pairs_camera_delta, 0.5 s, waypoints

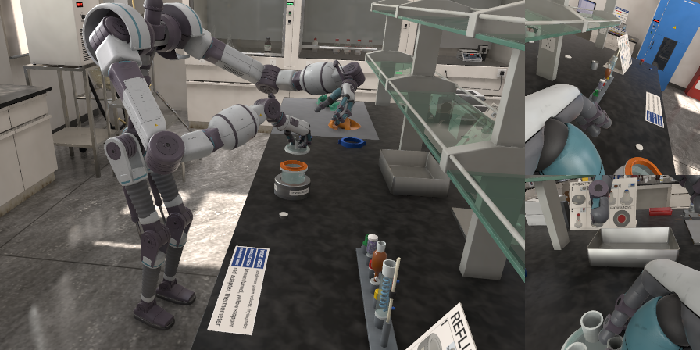R 153 -140 1803, 9 54 84, 98 9 -17, 9, tips 21 36 153, 31 61 154, 6 69 155. L 257 -242 1694, -72 69 -2, -37 -36 86, 119, tips 21 20 149, 30 -131 153, 6 -131 154. Base. Camera 1512, 3 -92 -39

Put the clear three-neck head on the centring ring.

R: position x=-32 y=+15 z=-167 rotation rx=-0.6 ry=+19.0 rz=+7.5 grip=-8 thumb thumb_x=+2 thumb_y=+18 thumb_z=-5 index index_x=-1 index_y=-10 index_z=-4 middle middle_x=+0 middle_y=-5 middle_z=-2 | L: position x=+0 y=+0 z=+1 rotation rx=+0.0 ry=+0.0 rz=+0.1 thumb thumb_x=+0 thumb_y=-7 thumb_z=+2 index index_x=+0 index_y=+1 index_z=+1 | base forward=+0 left=+0 turn_left=+0.0
